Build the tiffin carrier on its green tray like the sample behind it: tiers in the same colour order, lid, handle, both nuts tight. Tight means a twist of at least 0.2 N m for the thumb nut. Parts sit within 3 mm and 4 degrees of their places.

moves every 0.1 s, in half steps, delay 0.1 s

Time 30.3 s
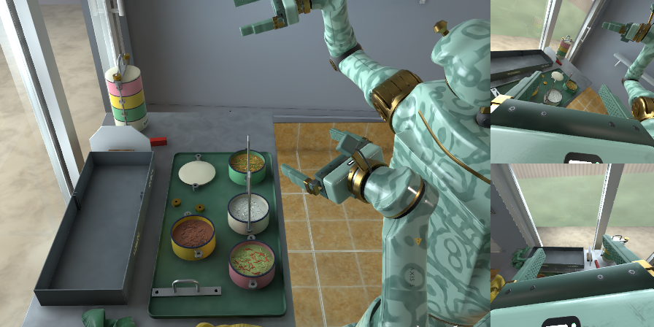C539 R495601504404525490486482597110e571646545 L530627415447523581578476558110e562664317

hold
B499499495
B496498481
B492496463
B488494449
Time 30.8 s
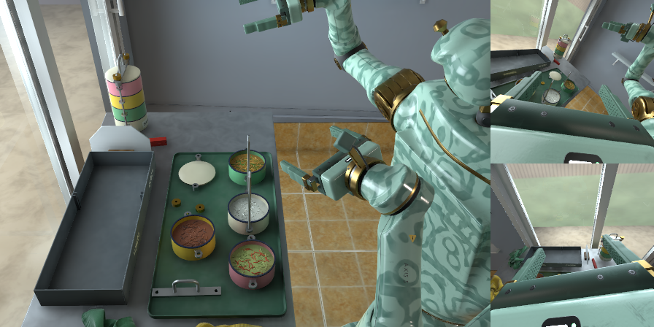C539 R502601512403525496492482598110e580646550 L531627421452523584581476553110e558664322

B486493441
R502500501 L502498501 B486493439
B487494444
B490495456
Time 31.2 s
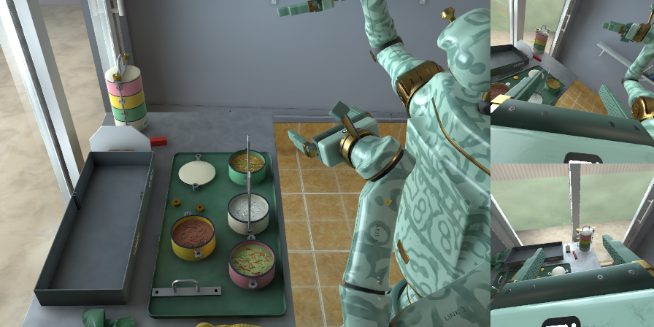C539 R526601538404525514509482598110e610646560 L538627443468523592590476538110e547664340

B494496472
B497498489
hold
hold
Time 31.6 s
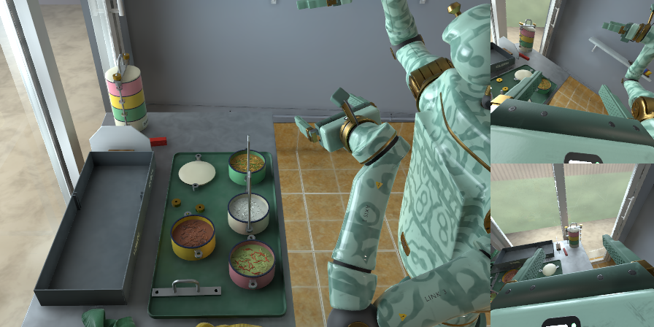C539 R534601544405525518514482597110e619646562 L541627449472523593591476533110e544664346

hold
hold
R495526489501492496460
R487556474500484492460
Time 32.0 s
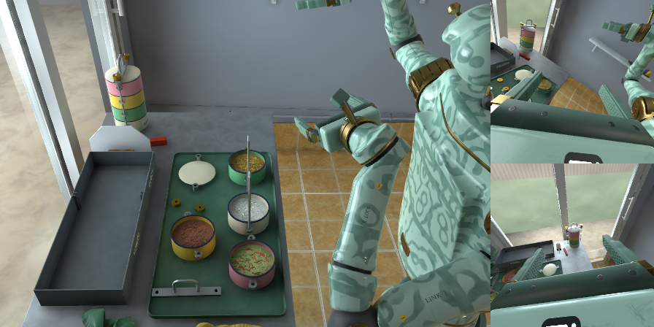C539 R533603543405526516511482598089e619647561 L541627448472523593591476533110e544664346

R483578467501478487460
R482594461500474485460
R481598457500474484475
R480598456502472483500
